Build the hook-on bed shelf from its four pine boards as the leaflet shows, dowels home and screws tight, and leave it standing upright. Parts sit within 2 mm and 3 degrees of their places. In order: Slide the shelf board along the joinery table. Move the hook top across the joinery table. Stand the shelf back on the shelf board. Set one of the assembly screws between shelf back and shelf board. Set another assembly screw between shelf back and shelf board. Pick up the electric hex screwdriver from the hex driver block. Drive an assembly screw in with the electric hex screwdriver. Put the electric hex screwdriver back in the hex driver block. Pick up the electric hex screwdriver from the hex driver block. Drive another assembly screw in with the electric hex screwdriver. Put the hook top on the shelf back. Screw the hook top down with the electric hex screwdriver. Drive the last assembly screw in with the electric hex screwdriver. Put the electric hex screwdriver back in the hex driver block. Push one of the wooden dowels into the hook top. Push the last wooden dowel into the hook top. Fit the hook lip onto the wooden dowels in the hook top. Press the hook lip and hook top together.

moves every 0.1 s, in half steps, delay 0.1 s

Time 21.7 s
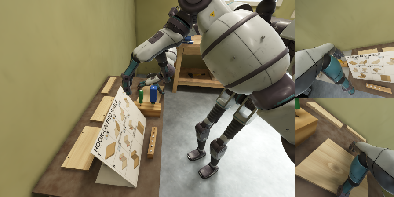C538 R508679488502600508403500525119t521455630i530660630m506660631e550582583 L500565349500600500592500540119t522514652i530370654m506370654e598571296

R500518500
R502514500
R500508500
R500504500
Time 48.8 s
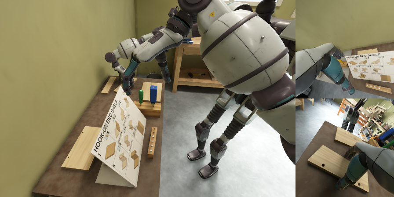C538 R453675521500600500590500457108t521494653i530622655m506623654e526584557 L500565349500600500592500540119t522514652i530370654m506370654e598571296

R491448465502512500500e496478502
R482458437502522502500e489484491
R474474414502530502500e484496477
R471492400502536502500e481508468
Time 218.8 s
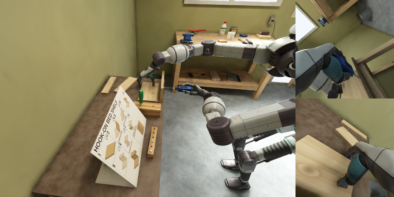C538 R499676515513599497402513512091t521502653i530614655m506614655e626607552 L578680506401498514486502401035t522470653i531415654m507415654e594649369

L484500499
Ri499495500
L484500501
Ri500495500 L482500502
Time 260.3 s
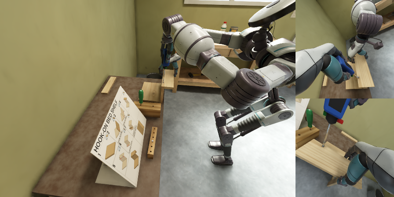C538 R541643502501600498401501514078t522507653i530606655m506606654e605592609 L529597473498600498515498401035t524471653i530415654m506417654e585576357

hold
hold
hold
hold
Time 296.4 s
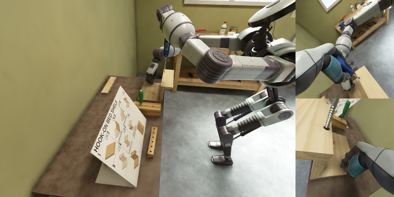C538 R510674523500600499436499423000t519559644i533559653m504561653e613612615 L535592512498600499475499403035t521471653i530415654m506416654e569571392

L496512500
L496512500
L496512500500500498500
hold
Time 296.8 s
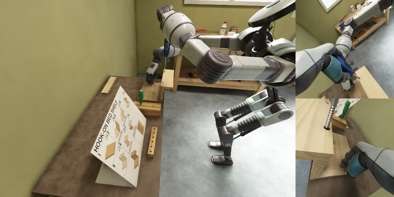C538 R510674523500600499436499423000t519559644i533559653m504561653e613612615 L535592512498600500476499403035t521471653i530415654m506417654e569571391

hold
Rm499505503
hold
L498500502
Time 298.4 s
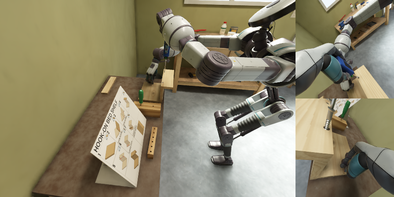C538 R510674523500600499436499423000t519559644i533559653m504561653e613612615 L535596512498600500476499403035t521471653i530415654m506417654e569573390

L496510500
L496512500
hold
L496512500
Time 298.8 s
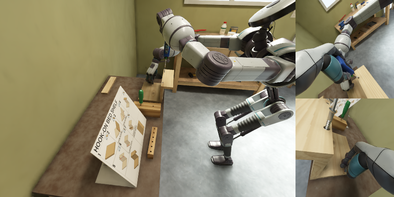C538 R510674523500600499436499423000t519559644i533559653m504561653e613612615 L535597512498600500476499403035t524471653i530414654m506418653e569573390

L496512500
Rm498506503 L496512500
L496512500t503454482m500512495
L496514500
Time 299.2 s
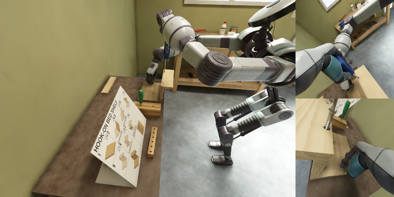C538 R510674523500600499436499423000t519559644i533559653m504561653e613612615 L535597512498600499476499403035t525471653i530414654m506418653e569573390

hold
hold
L496514500
Lt501454482i500532488m501512496
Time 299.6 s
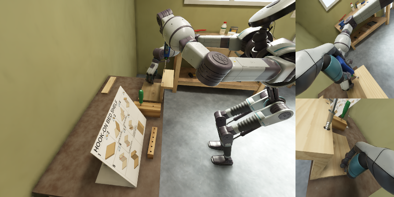C538 R510674523500600499436499423000t519559644i533559653m504561653e613612615 L535597512498600499476499403035t525471653i529414654m506418653e569573390

L496514500
Rm499506504
L496514500
hold
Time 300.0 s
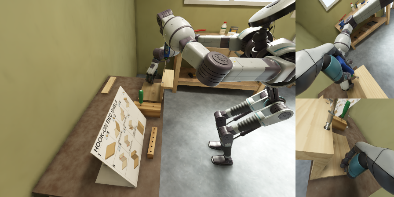C538 R510674523500600499436499423000t519559644i533559653m504561653e613612615 L535597512498600499477499403035t524471653i530414654m506418653e569573390

L496514500
Ri502508503
L496514500
Lt500454482
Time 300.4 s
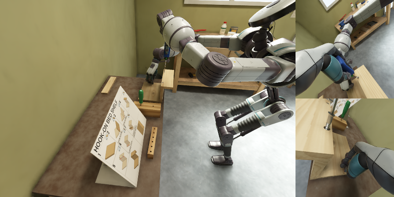C538 R510674523500600499436499423000t519559644i533559653m504561653e613612615 L535598512498600499477499403035t524471653i530414654m506418654e569573390

L496514500
hold
hold
hold
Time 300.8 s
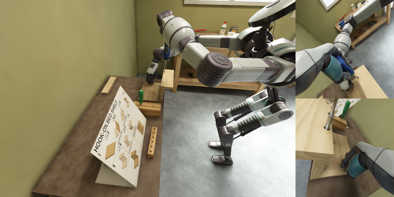C538 R510674523500600499436499423000t519559644i533559653m504561653e613612615 L535598512498600499477499403035t524471653i530414654m506418654e569574390

hold
Lt499454482
hold
hold
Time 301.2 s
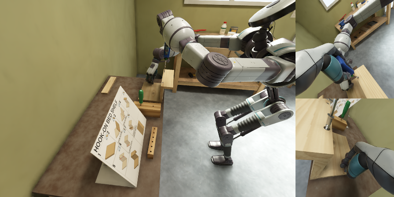C538 R510674523500600499436499423000t519559644i533559653m504561653e613612615 L535598512498600499477499403035t524471653i530414654m506418654e569574390

hold
hold
hold
L496508500
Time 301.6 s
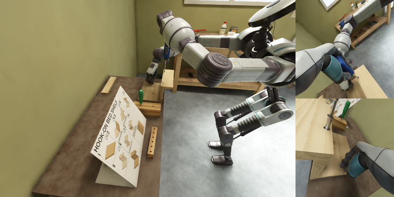C538 R510674523500600499436499423000t519559644i533559653m504561653e613612615 L535599512498600499477499403035t524471653i530414654m506418654e569574390

Lt498454482
hold
hold
hold
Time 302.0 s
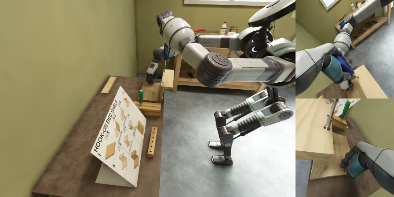C538 R510674523500600499436499423000t519559644i533559653m504561653e613612615 L535599512498600499477499403035t523471653i530414654m506417654e569574390

hold
hold
hold
hold
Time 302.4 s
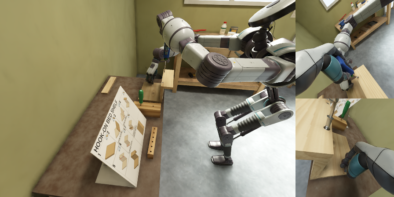C538 R510674523500600499436499423000t519559644i533559653m504561653e613612615 L535599512498600499477499403035t523471653i530414654m506417654e569574390

hold
Lt498455482
hold
hold
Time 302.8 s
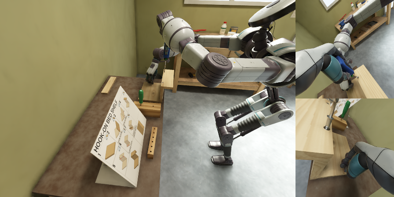C538 R510674523500600499436499423000t519559644i533559653m504561653e613612615 L535599512498600499477499403035t522471653i530414654m506417654e569574390

L496508500
hold
hold
L498510500
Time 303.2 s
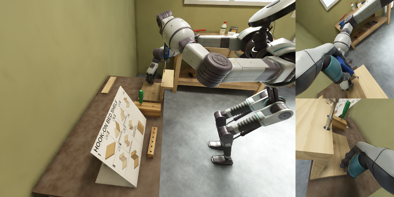C538 R510674523500600499436499423000t519559644i533559653m504561653e613612615 L535599512498600500477499403035t521471653i530414654m506417654e569574390

hold
hold
L496512500
hold
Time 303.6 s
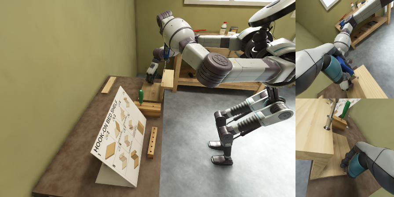C538 R510674523500600499436499423000t519559644i533559653m504561653e613612615 L535599512498600500477499403035t521471653i530414654m506417654e569574390

L496512500
L496514500
hold
L496514500
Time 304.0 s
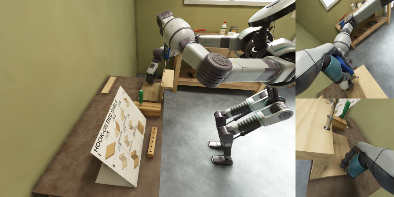C538 R510674523500600499436499423000t519559644i533559653m504561653e613612615 L535599512498600500477499403035t521471653i530414654m506417654e569574390

L496516500
hold
L496516500
hold
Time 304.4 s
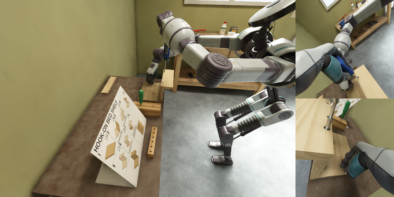C538 R510674523499600499436499423000t519559644i533559653m504561653e613612615 L535599512498600500477499403035t521471653i530414654m506417654e569574390

L496516500
L496518500
hold
hold
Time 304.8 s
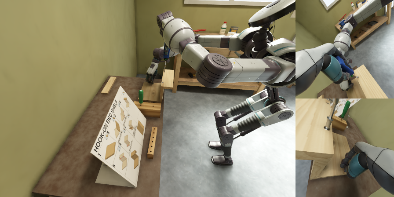C538 R510674523499600499436499423000t519558644i533559653m504561653e613612615 L535600512498600500477499403035t521471653i530414654m506417654e569575389

L496518500
L496518500
L496518500
L496518500
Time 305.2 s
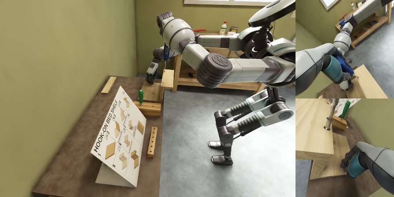C538 R510674523499600499436499423000t519558644i533559653m504561653e613612615 L535600512498600500478499403035t521471653i530414654m506417654e569575389

L496518500
L496518500
hold
hold
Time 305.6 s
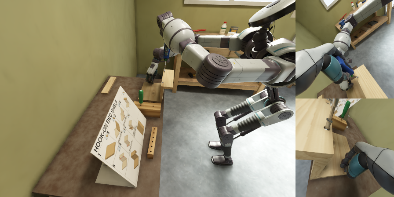C538 R510674523499600499436499423000t519558644i533559653m504561653e613612615 L535600512498600500478499403035t522471653i529414654m506417654e569575389

hold
L496516500
hold
hold
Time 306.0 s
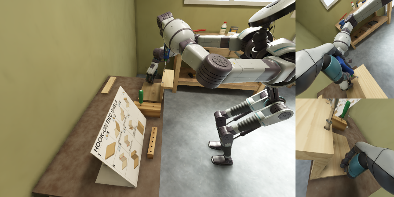C538 R510674523500600499436499423000t519558644i533559653m504561653e613612615 L535601512498600500478499402035t522471653i529414654m506417654e569575389

hold
hold
hold
Lt496455482
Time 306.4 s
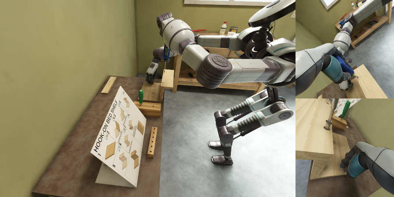C538 R510674523500600499436499423000t519558644i533559653m504561653e613612615 L535601512498600500478499402035t523471653i529414654m506417654e569575389

L496512500
L496512500
L496512500
hold
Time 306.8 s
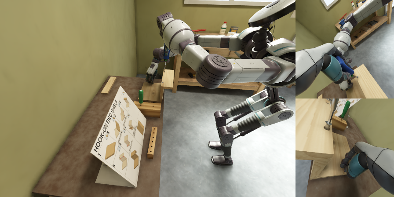C538 R510674523500600499436499423000t519558644i533559653m504561653e613612615 L535601512498600500478499402035t523471653i529414654m506417654e569575389

L498514500
hold
hold
L496514500
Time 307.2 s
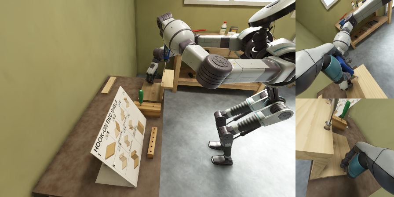C538 R510674523500600499436499423000t519558644i533559653m504561653e613612615 L535601512498600500478499402035t523471653i529414654m506417654e569576389

hold
L496514500t495455482
L496514500
L496514500
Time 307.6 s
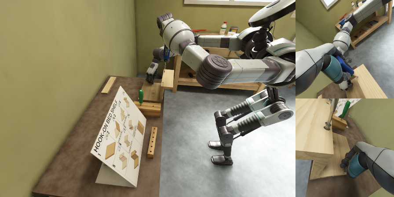C538 R510674523500600499436499423000t519558644i533559653m504561653e613612615 L535602512498600500478499402035t523471653i529414654m506417654e569576389

L496516500
hold
Lt494455482m501511496
L496516500
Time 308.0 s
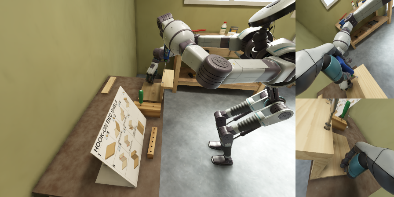C538 R510674523500600499436499423000t519558644i533559653m504561653e613612615 L535602512498600500478499402035t523471653i529414654m506417654e569576389

hold
L496516500
hold
L496516500
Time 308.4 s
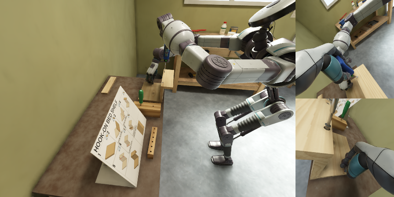C538 R510674523500600499436499423000t519558644i533559653m504561653e613612615 L535602512498600500478499402035t523471653i529414654m506417654e569576389

L496516500
L496516500t493455482
L496516500
L496516500
